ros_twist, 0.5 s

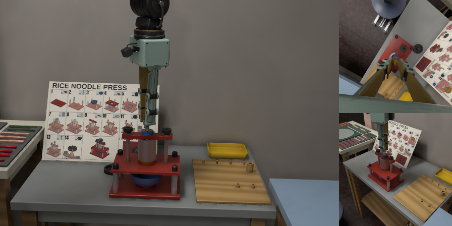R 656 199 1007, 0 0 -100, -3 100 0, 26. Camera 194 -965 1406, 40 87 -30, 91 -41 3

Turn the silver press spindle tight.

twist: {linear: {x: 0.000, y: 0.000, z: -0.003}, angular: {x: 0.00, y: 0.00, z: -1.52}}
gripper: {position: 0.016}
